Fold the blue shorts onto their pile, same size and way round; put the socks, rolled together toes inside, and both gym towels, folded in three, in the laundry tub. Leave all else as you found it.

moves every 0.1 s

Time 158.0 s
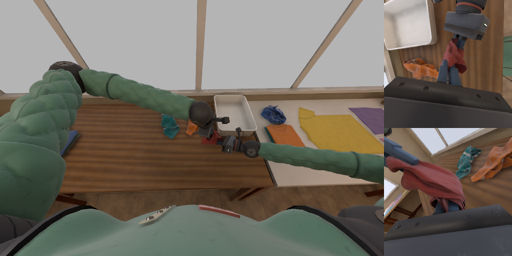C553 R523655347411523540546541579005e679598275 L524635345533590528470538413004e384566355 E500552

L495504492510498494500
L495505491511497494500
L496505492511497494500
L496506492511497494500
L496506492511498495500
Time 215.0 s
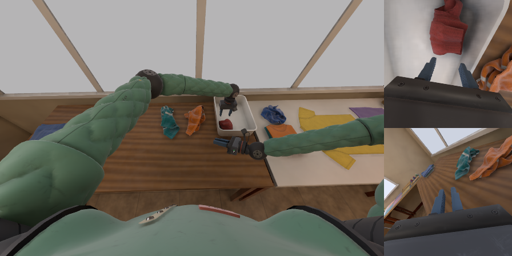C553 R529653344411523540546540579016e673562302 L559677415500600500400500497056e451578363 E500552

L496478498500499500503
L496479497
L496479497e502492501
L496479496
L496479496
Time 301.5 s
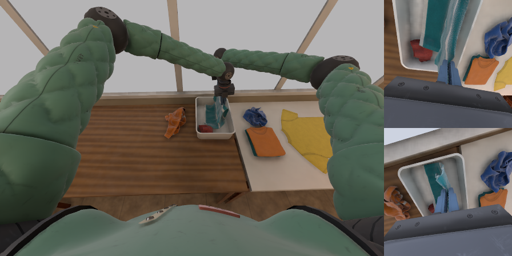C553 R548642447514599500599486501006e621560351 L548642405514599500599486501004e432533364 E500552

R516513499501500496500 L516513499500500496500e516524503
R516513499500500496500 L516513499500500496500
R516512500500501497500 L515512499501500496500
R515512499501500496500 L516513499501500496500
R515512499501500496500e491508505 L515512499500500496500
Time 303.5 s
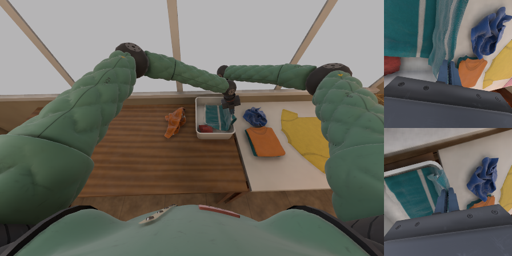C553 R568663448534594501594466500006e620566351 L568663405534594501594466500004e441555365 E500552

hold
hold
hold
R497500499501500498500 L496500498501500498500
R494503499501500496500 L494503498501500496500
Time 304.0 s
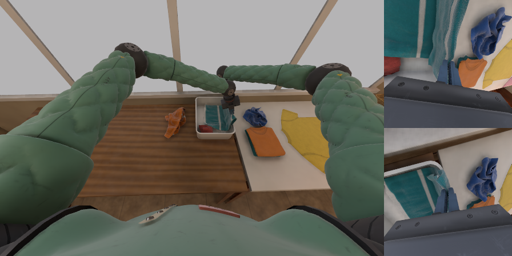C553 R567664448536593502593464500006e620566351 L567664406535594502594465500004e440556366 E500552

R490506499501501495500 L490507498500500495500
R488508499500501495500 L488508499500500495500
R487508499500501496500 L486509499500501495500
R487508499501500497500 L487508498500501496500
R487508498501500497500 L486508498501500497500e489516498
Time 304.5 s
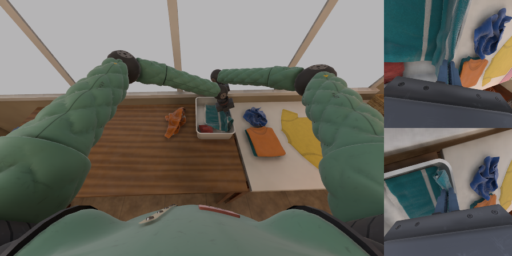C553 R562669448542591502591458499006e613568354 L562669405542591501591458499004e432561365 E500552

R487509497 L486508497501500498500e490515498
R486508498500500498500 L485507497500500498500e490517498
R486508499500500498500 L485507498e489518497
R485508499 L485507498500501499500e490517497
R485508499 L485507498e491516497
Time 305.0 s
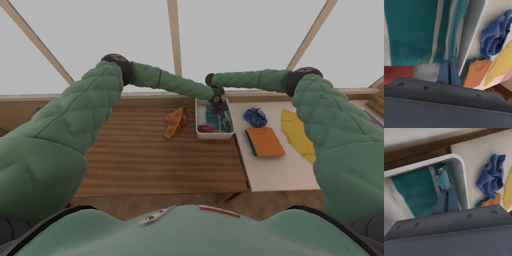C553 R554674447545589502589455499006e606572356 L554674405545590502590455499004e425564364 E500552

R485508499501501500500 L485506498e494514498
R485508498501501501500 L485505498500500501500
R485508498500500502500 L485506498
R486508499500500502500 L484506498500501502500
R485508499 L484506498
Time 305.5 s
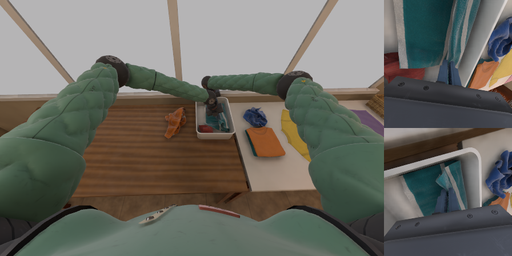C553 R547680447542591501591458498006e600576358 L546678405543591501591458498004e420565364 E500552

R484509498501500501500 L485506498500500502500
R484509498501500502500 L484506498500500502500
R486508499500500503500 L485506498500500503500
R485508499500500504500 L484506498500500504500e502505500
R484509498500500505500 L485506498500501505500
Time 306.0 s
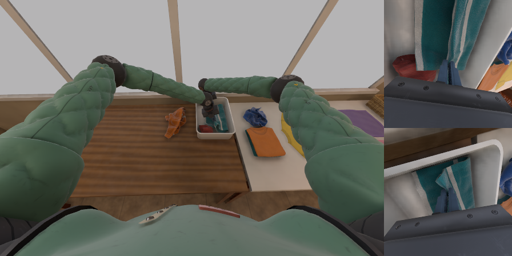C553 R540685447538593501593462498006e596580358 L539682404538593501593462498004e417565363 E500552

R484509498500501506500 L484506498500501505500
R484509498500501506500 L484506498500500506500
R484508499501500507500e483514502 L483506498500500507500
R484508499501500507500 L483505498500500508500
R488505499500500507500 L487502498500500507500
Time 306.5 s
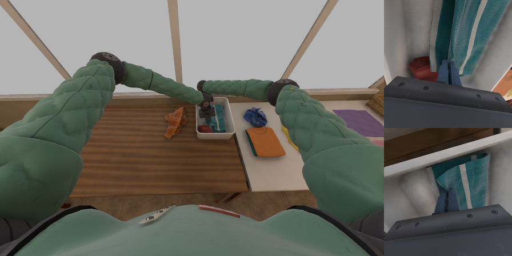C553 R532691446527596501596473497006e594585357 L531686404527596501596473498004e417562363 E500552

R491503498500500505500 L491501498500500506500
R496500499501500503500
L498498499
hold
R498498499500500500500
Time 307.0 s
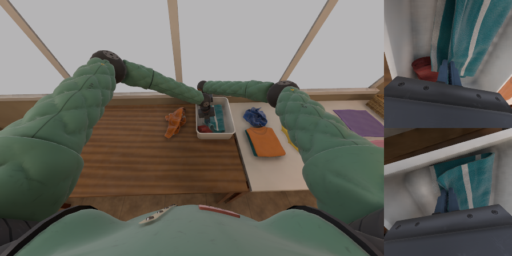C553 R530691446523597501597477497006e595586357 L529686404523597501597477498004e418561364 E500552

hold
R499498499500500500510 L499498498500500501510
R499498499500500502500 L498498499500500502503
R498498499500500503500 L498498499500501503504
R497499499500500504497 L497498500500500504500
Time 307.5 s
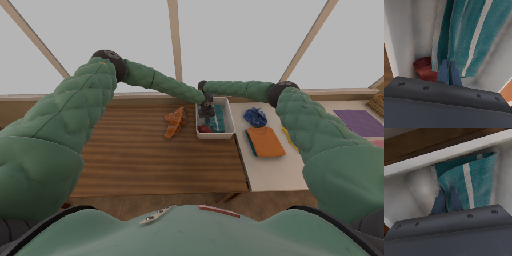C553 R530691446520598501598480497016e595587357 L529686404520598500598480497014e420560364 E500552

R495499499500500505509 L496497501500500505518
R494498499500500506500 L494497501500500505500
R493498498500500506518 L493498501500500506508e513500501
R492499498500500506500 L492498501500500506500e513500501
R491499498500500506500 L490498501500500507500e512504501
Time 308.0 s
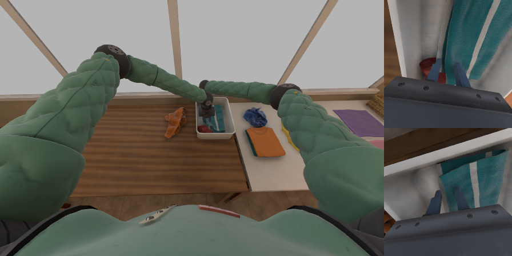C553 R526692446509600500600491497032e598588355 L525686405510600500599490497032e424557365 E500552

R486499498500500508500 L485499502500500508500
R481499498500500508500 L481499502500500508500e503512500
R482494499500500506500 L481495501500500506500e491515498
R485488499500500502503 L485492498500500503503e489513498
R492483498 L493487498
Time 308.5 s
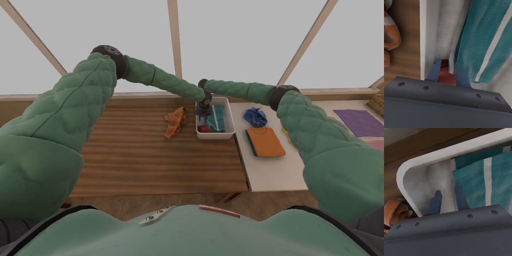C553 R518689446500600500600500497034e598590355 L518684406500600500600500497035e421557364 E500552

R498480498500500500504 L498484497
R503479499e494495504 L502482496
R502479499500499500500e494493504 L503482496
R501479499 L503482496500499500500
R501479499500500500503 L502482496500499500504
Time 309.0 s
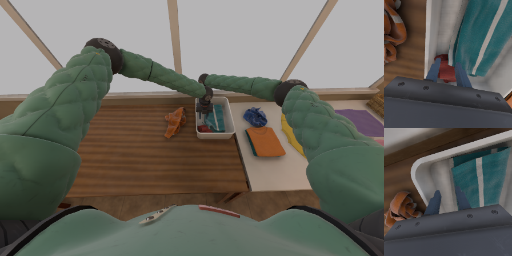C553 R519679446500600500600500498039e601584356 L519675405500600500600500498039e419552364 E500552

R501479499500500500500 L502481496
R502479499 L502482496e503497501
R502479499 L502482496e504495500
R502479499500500500503 L503482496
R502480498 L503482496
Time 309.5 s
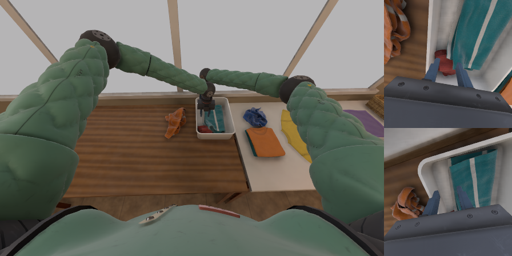C553 R521670446500600500600500498042e604580356 L520667403500600500600500498039e419546364 E500552

R502479498500499500500 L502483497500499500503
R502479497 L502482498
R502480497 L503482497500499499504
R502480497 L503481497e503497500
R502479496500499500503e497493503 L503482497
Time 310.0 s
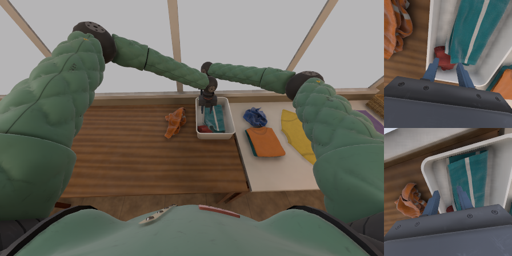C553 R522659445500600500600500499042e608575355 L522658402501600500600499499043e418540364 E500552

R503479496 L504482497
R503479496 L503482497
R502484496 L502486497
R501489497 L501490497
hold
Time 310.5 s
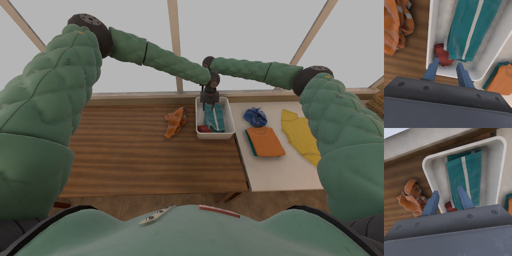C553 R524651444500600500600500500045e612570355 L524651402500600500600500499043e418536363 E500552

R499497499 L499497499
hold
hold
R502503499 L503504500500499500500
R506509500 L507510501
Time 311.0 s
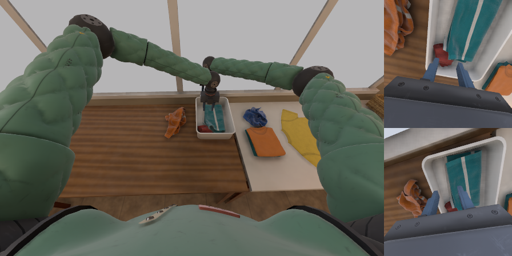C553 R525652444500600500600500500045e612570355 L525652402500600500600500500043e418537364 E500552

R510516502500499499500 L510516503
R512520503500499499497 L512520505501499500500e522521504
R513522504500499500500 L513522505
R513522503500499500500 L514522504501499500497
R513523502 L513523503500499500497
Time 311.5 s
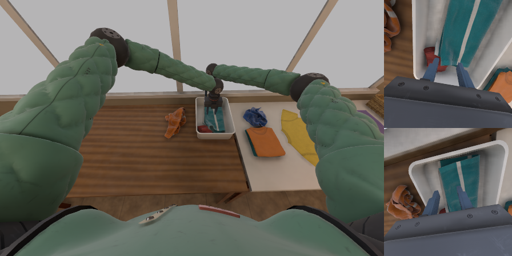C553 R531665446500600500600500502042e612576353 L532664405500600500600500502043e427545365 E500552

R512522503501499500500 L512522504500499500500
R511522503501499500500e488514502 L511523504500499500500e523527502
R511523503500499499500 L510522504501499500500
R510523503 L511523503501499500500
R509524502500499500500 L509524503
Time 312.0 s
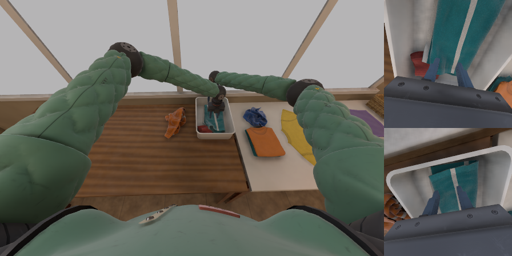C553 R538678449501600500600499503042e611581352 L538678408500600500600500504040e436555366 E500552

R508523502 L509525502
R508524503 L508524502e520528497
R507524503 L508524502
R507524502 L507523502
R505518501 L504519501
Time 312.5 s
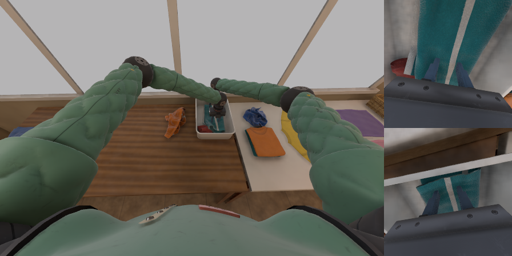C553 R542691450500600499600500504042e608589351 L542691409500600500600500504040e444566364 E500552

R502512501 L502513500
hold
R499500498501500500497 L499500499
R499497499501500500508
Re485504505
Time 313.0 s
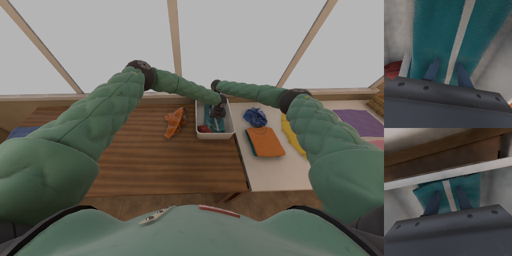C553 R542694451500600500600500504040e608591351 L543694409500600500600500504040e445569364 E500552

hold
R499498499
hold
hold
hold
R499500499 L499500499
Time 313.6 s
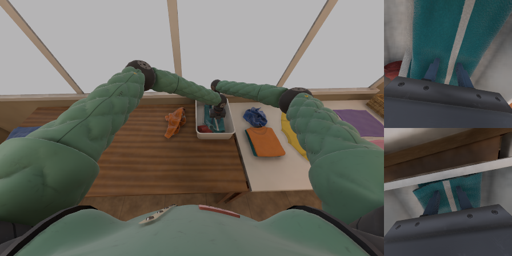C553 R542694451500600500600500504040e607590351 L543694409500600500600500504040e445569364 E500552

R499501499 L499502499
R499502499 L499503499
R499502499 L499502499
hold
hold
hold
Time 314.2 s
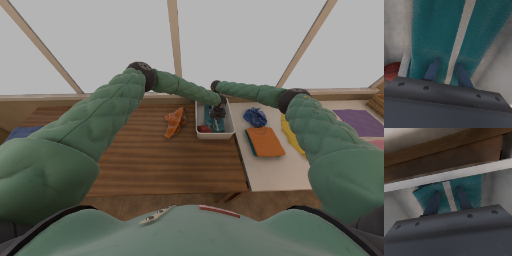C553 R542695451500600500600500504040e606591352 L543695410500600500600500504040e446571364 E500552

hold
R500498499 L500499499
L501499499
R501499499 L503499498
R503499498 L504499498
R504499498 L505499498e513509498
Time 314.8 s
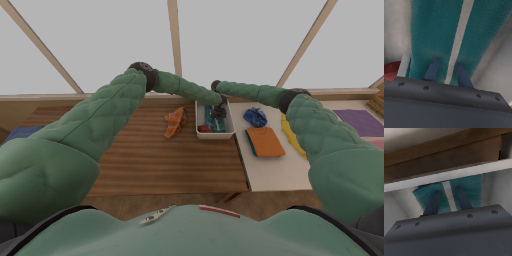C553 R543695451500600500600500504040e607591351 L544695410500600500600500504040e447571364 E500552

R504499499 L506499499
R503499499 L506499499
R503498499 L506499499
R502499499 L505499499
hold
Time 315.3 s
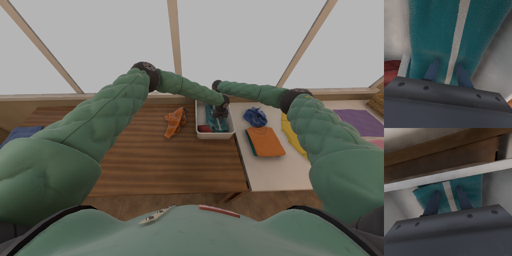C553 R544695451500600500600500504040e608591351 L547695410500600500600500504040e450571364 E500552

hold
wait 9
R501499499 L501499498
L502499498
R502499499 L503499499
R503499499 L504499499
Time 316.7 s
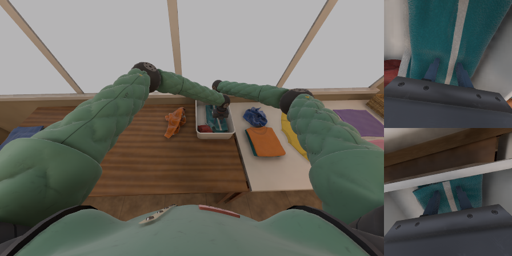C553 R545695451500600500600500504040e608591351 L548695410500600500600500504040e451571364 E500552

R503499499 L504499499
R503499499 L504499499
R503499499 L504499499
R503499499 L505499499
L504499499
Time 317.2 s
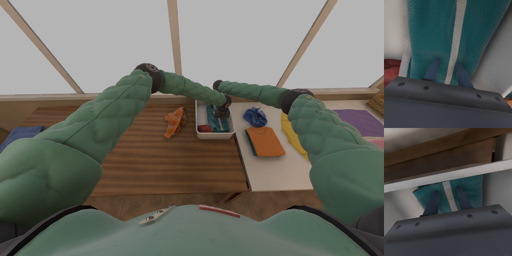C553 R546695451500600500600500504040e609591350 L551695410500600500600500504040e453572363 E500552

R502499499
L501499499
hold
hold
hold
R500495499 L499494499
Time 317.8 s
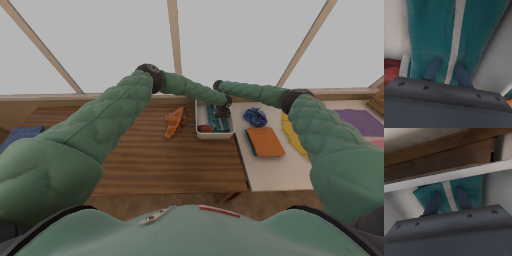C553 R547695451500600500600500504040e609591350 L551695410500600500600500504040e453572363 E500552

R500490499 L499490499500500500497
R499485499 L499485499e503499499
R498481498 L498482498e503497500
R496479497 L496482498e500497500
R494479496 L494483496e497498500
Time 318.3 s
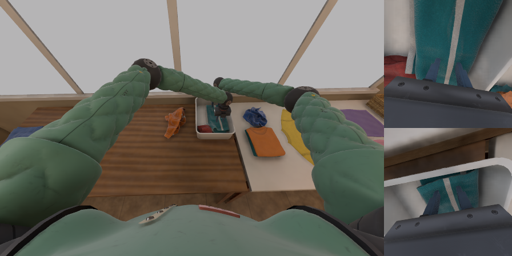C553 R546688451500600500600500504040e612587350 L551689409500600500600500504037e451567364 E500552

R492480496 L493485496e496500500
R493480496 L492485496e495499500
R493481495 L492486496500500500497e495500500
R494481495 L492487496e496500500
R494485496 L493490497e499503500
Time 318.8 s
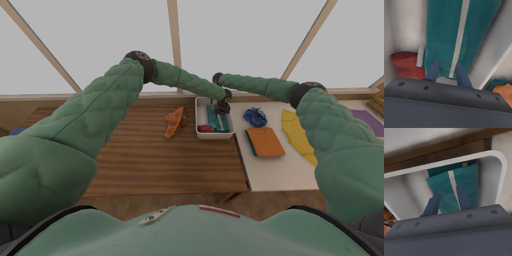C553 R543679449500600500600500504040e614583350 L547682408500600500600500504036e446561365 E500552

R496489497 L495492497
R497494497
L499497499
hold
R499498499
